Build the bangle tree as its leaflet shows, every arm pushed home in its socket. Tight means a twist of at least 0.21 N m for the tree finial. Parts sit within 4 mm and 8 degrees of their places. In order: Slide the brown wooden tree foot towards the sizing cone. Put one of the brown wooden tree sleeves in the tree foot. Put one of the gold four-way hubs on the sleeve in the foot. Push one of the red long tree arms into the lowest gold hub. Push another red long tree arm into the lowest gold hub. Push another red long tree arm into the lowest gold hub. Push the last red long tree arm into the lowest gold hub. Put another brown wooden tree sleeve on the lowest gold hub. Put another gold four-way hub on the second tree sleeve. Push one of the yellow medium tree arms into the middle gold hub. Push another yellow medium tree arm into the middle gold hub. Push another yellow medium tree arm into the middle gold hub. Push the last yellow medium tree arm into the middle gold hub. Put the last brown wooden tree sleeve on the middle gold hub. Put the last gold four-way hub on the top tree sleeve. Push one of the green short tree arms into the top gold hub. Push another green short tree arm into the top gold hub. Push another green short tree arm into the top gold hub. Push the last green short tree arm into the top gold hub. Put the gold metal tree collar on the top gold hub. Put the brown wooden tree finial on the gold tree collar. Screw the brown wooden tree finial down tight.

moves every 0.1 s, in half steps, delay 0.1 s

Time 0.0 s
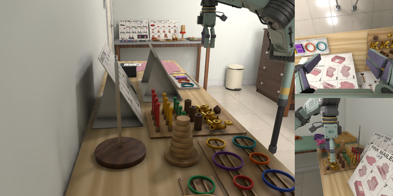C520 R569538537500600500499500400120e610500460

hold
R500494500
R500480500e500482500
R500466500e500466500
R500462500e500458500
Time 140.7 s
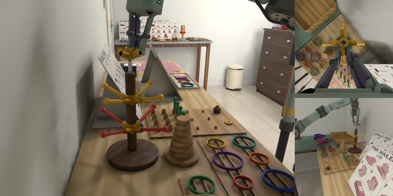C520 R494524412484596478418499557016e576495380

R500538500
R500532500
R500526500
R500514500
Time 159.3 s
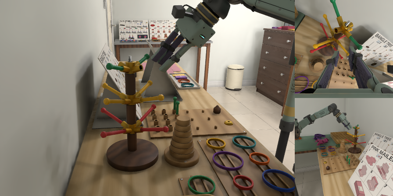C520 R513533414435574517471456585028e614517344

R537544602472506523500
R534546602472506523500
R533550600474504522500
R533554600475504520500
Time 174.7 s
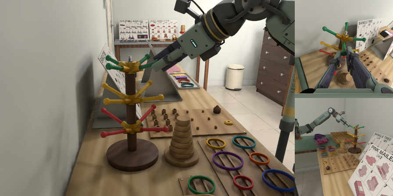C520 R508530392437557552548476584015e621545341

R490504509
hold
hold
R499502501500500500513
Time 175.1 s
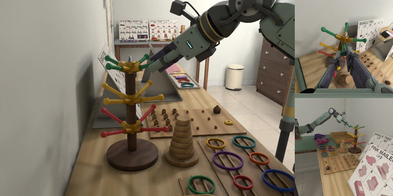C520 R507530393436557552547476585015e619545341

hold
hold
hold
hold
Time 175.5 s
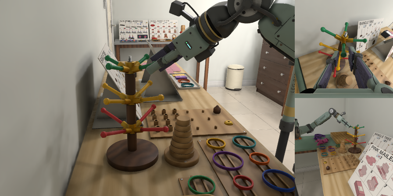C520 R507530393436557552547476585028e619545341

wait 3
R512490489
R526482484499498499518
R550492498498492491500
R566514521495488483500e540484490
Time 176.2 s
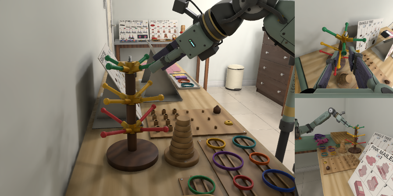C520 R508529392436557551547476585028e621544341

R569540545492484477500
R567554561491482473500
R566562569493480471500
R565560565493482471500
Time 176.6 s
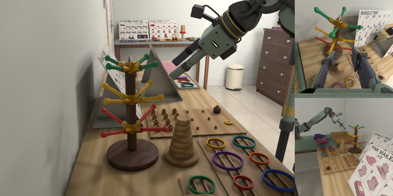C520 R521534397439566543535474590046e629539339

R568564568491482470500
R564560566490482471500
R564560566491482473500
R565560568493480471500
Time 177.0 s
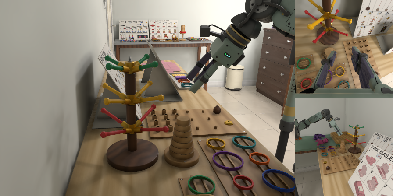C520 R536548413450581529515475596046e629530339

R564560566493480471500e451452515
R565560568491480470500e437452520
R565560568491482470500
R565558568491482473500
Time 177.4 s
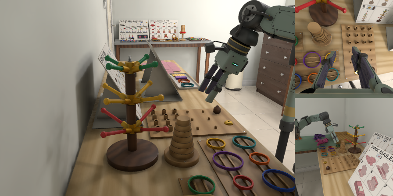C520 R549560427464592517496480598046e620520341

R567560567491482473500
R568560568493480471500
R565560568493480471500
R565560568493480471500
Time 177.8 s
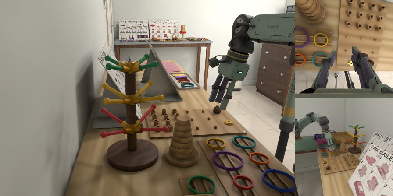C520 R563573440480598507480489597046e603510350

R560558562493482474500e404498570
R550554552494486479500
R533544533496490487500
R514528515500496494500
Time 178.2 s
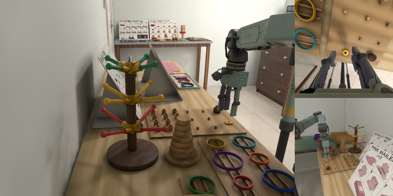C520 R575585453497600500467499594046e583508364

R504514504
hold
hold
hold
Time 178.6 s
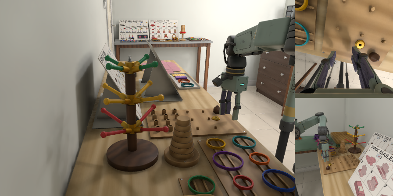C520 R577589455500600500465500594046e580510366

hold
R493492507
R485484516
R469484534
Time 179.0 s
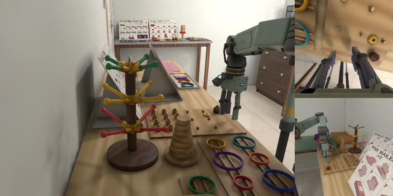C520 R577588455500600500465500594046e580510367

R455490549
R451500553
R458508546
R475514529
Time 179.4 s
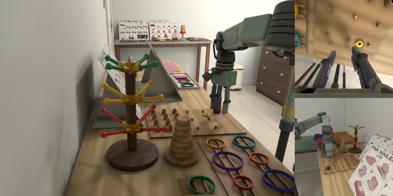C520 R569586464500600500465500594046e573509375

R491514511
R499510501
hold
hold
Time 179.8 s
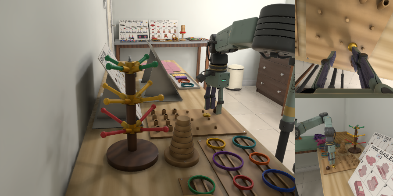C520 R565589468500600500465500594046e570510379

hold
R500494500500506500500
R499490501500514500500
R496490504500524500500
R494492505500532500500
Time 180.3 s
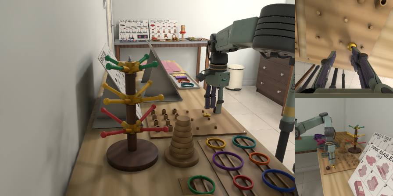C520 R565588468500600500468500595046e570510379

R495494507500538500500
R497496506500538500500
R494496505500540500500
R494498505500538500500
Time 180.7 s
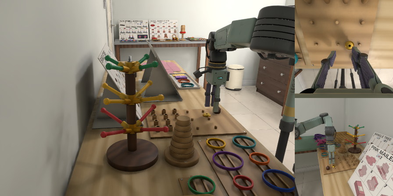C520 R564586469500600500494500600046e569511380

R494498505500538500500
R494498505500538500500e493516504
R494498505500540500500
R495500507500540500500
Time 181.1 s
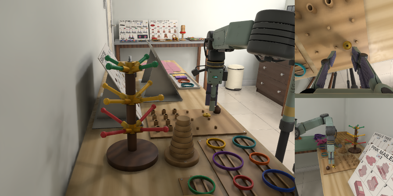C520 R563586470500600500522500598046e568513381

R495500507500540500500
R495500507500538500500
R494500505500538500500
R494500505500538500500
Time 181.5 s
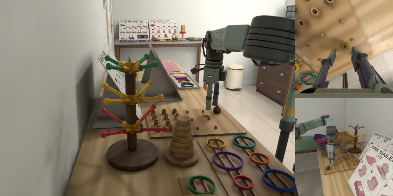C520 R562586472500600500548500588046e567515382

R494502505500538500500
R495504507500538500500
R495506507500536500500
R496506504500532500500
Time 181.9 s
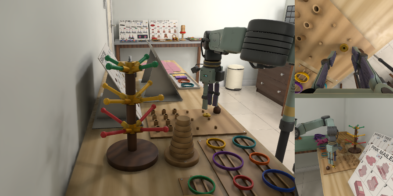C520 R561586473501600500570500571046e565517383

R497512503500522500500
R499516501500512500500
hold
hold
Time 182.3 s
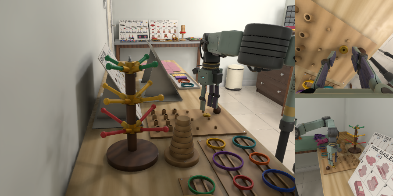C520 R560589474501600500581500558046e565519384

hold
R500516500501498501500
R500532500
R500538500
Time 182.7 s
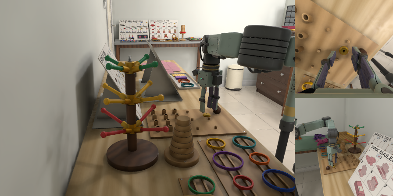C520 R560591474500600500581500558046e564519384

R500530500
R500518500
hold
hold
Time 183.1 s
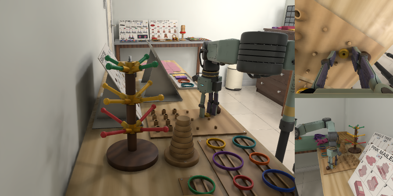C520 R560596474500600500581500558046e564522384

R500502500500500500490
R500502500500500500490
R500502500500500500490
R500504500500500500460
R500504500500500500463
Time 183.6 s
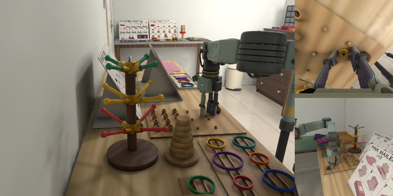C520 R560596474500600500581500558040e564522384

hold
hold
hold
hold
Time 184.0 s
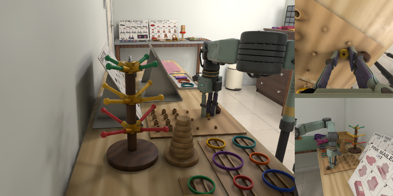C520 R561596474500600500581500558029e564522384

hold
R499484499
R495464494501498501500
R480440475501494501500
R465432450500488500500
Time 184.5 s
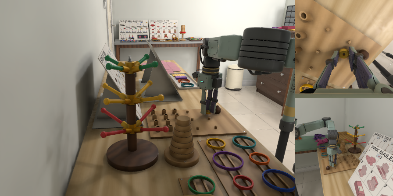C520 R560591473499600501581500559029e565520383

R453428434499484499500e542474448
R448430428499482499500e543480449
R445432428499480499500
R446430427500480500500
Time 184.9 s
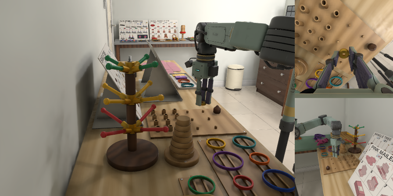C520 R550577460500600501573500568029e573515373

R448432428499482501500
R448434428499482501500
R446432427499480499500
R448434428500482500500
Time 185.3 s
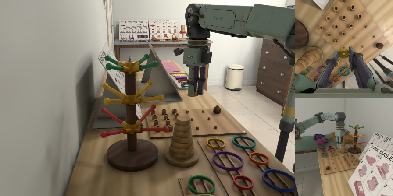C520 R539562445500600501563500577029e581510366

R446432427499482501500
R448434428499482501500
R446432427499480499500
R446434430499480499500
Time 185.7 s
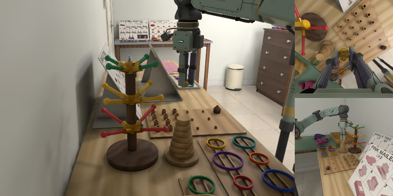C520 R528548430500600501553499585029e587505363

R445434431499480501500
R442434434499480501500
R436436436499478501500
R429436440499476501500
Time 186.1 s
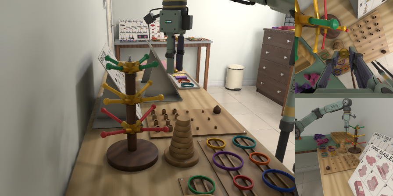C520 R517534416500600501540499592029e588500364

R420440448499472501500
R415444458497470500500
R411456474497470500500
R413470488497472503500
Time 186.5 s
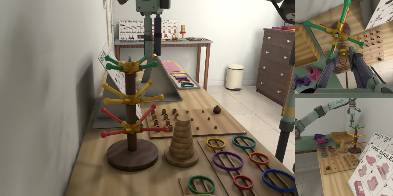C520 R503523406501600501524499597029e581495375

R438492497497480503500
R466506499497488503500
R486510499
hold
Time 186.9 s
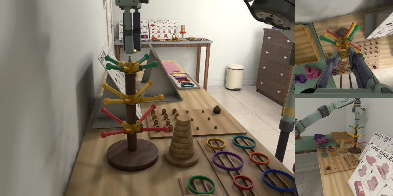C520 R490521404500600500508500600029e571494388

R499500501
hold
R500500500
R499502501
R499506501
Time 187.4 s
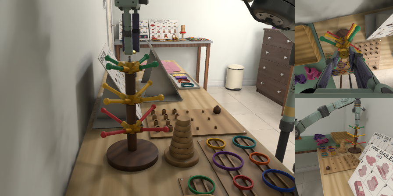C520 R489521404500600500508500600029e571494388

R499510501
R500512500
R500512500
R501514501
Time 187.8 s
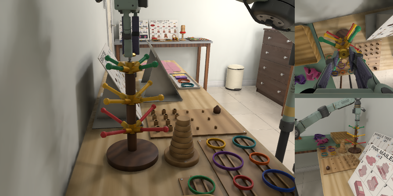C520 R489523404500600500508500600029e571495388

R500518500
R500518500
R500512500
hold
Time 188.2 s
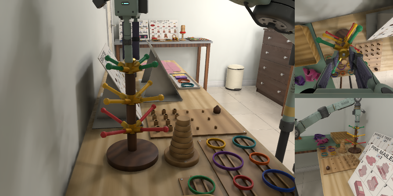C520 R489526405500600500508500600029e572496386

hold
R500500500500498500517
hold
hold
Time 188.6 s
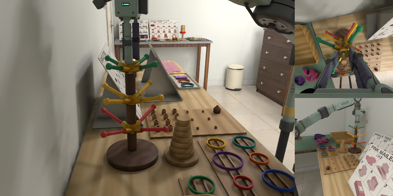C520 R489526405500600500508500600033e572496385

R500500500
hold
hold
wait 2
R500480500
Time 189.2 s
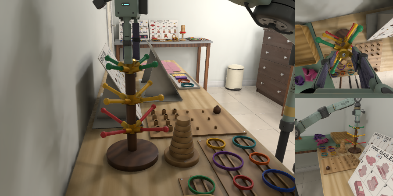C520 R489526405500600500508500600046e572496385

R504460504500500500497
R526458531500494500500
R550478560500486500500
R568506574499480501500
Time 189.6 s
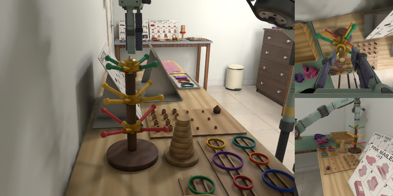C520 R492520409500600500505500600043e572494387

R576526580500476500500
R579542580501474499500e527506459
R576550577501474499500
R575558573501472499500
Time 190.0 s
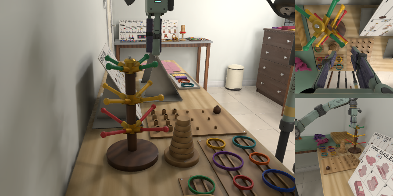C520 R508525425499600499488501599043e579492378

R576564571503472497500
R575568567503472497500e504522478
R575572564503470497500e492538480
R574574565501470499500e491532487
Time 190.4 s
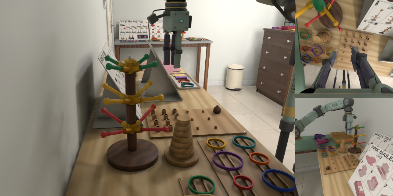C520 R523539439499600499469500595043e583494373

R572572561501472499500e493520495
R574572563501472499500e482536498
R574570563501474499500e476538503
R574568565501474499500e477522513
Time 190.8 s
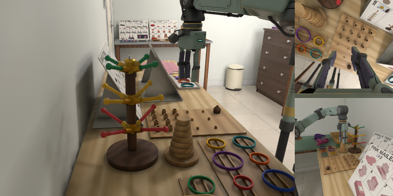C520 R538553452499600500450500587043e580500372

R574566563501476499500
R578566564501476499500e468522527
R577564563501476499500e458538534
R576564566501478499500e457528545
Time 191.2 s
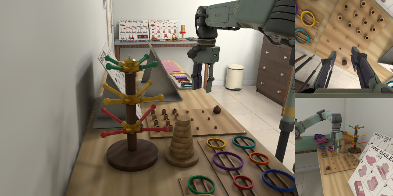C520 R554567465500600500436500577043e575503376

R575560564501478499500e462512551
R572560561500480500500e462506559
R563558554500482500500
R541548536
